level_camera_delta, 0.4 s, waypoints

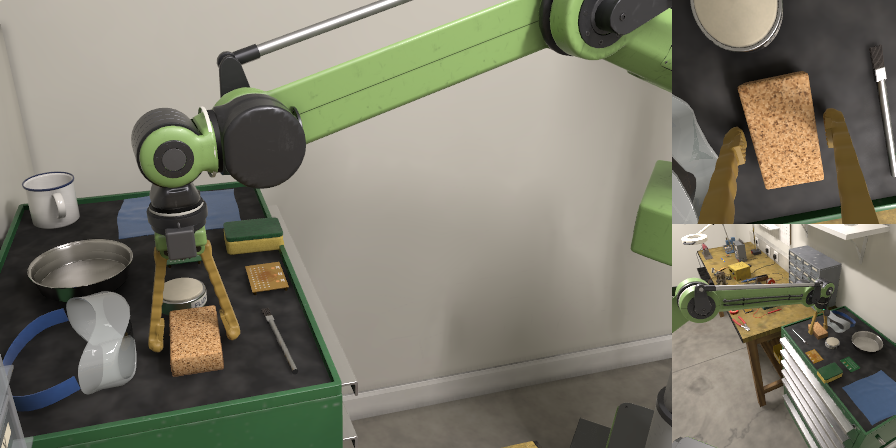R -189 498 707, 1 100 0, 97 -1 24, 81. Camera 521, 0 43 90, 100 1 0

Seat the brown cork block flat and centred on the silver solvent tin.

R500500500500500500460
